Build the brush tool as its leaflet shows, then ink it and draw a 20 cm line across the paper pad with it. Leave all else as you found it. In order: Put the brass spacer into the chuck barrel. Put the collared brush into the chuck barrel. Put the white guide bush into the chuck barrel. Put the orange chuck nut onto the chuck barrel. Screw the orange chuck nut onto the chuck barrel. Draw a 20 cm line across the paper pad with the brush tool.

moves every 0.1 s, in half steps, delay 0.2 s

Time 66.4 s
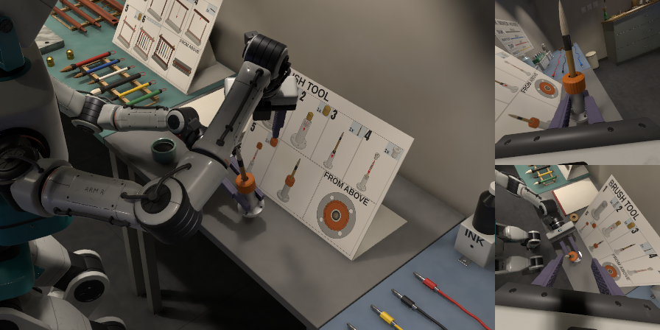C539 R504691516491582557599501515070e470673429 L502746525567535434426542447029e395744604

R499472496518494502500e492510486 L465470557556518443500
Re495500494 L464470555557518444500
L464470555557516447500e469464572
R500500500500500500500 L464470558560516450500
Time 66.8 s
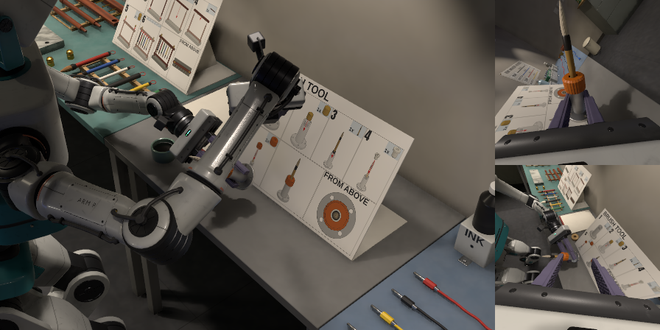C539 R504686515487574566598500519070e467675425 L494740536572533439446581479029e388739620

L464468558564516452500
L465470557564514452500
L465470557563514453500
L464470558564514454500
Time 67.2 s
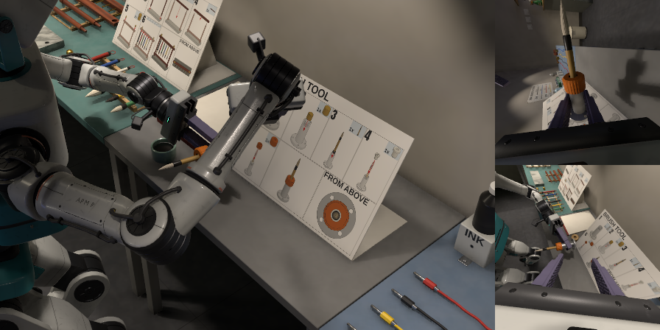C539 R504686515487574566598500519070e467674424 L486733549578532447481594528029e379730635

L464472558565514456500
L465476557568514459500e454434548
L465476557570514460500
L464478558569514463500
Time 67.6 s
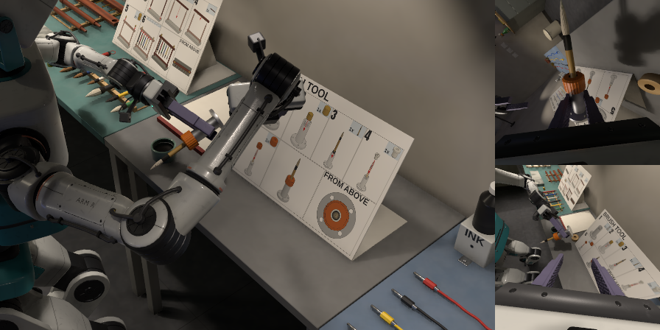C539 R504686515487574566598500519070e467674424 L478728562584530454515568572029e369717646

L465480554566512466500
L473482547558510468500
L479486536545508475500
L485490525530504483500
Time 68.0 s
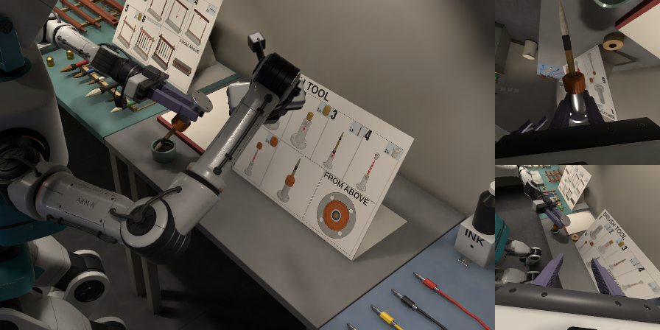C539 R504686515487574566598500519070e467674424 L470723573587529461535518592029e356705651

L491492514519502491500
L497498506
L499500501
hold
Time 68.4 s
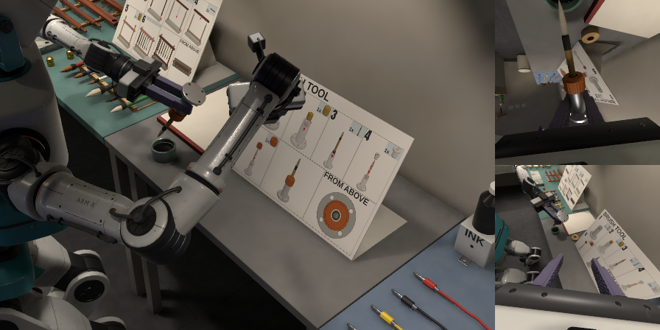C539 R504686515487574566598500519070e467674424 L468722577589528464538500593029e352703652

hold
L503518500499502499500
L506536500
L507542502
L503542500
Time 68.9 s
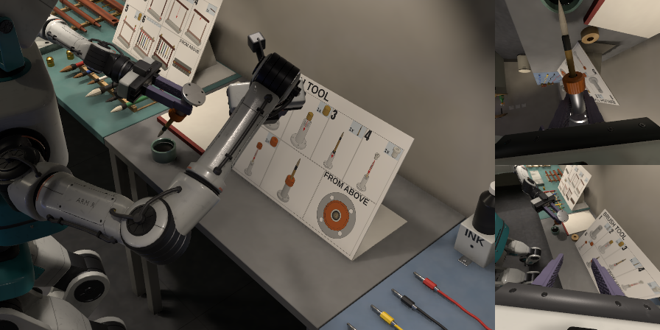C539 R504686515487574566598500519070e467674424 L468725577589527463539500592029e351705652

L500538500
L499532499
L500520500
hold
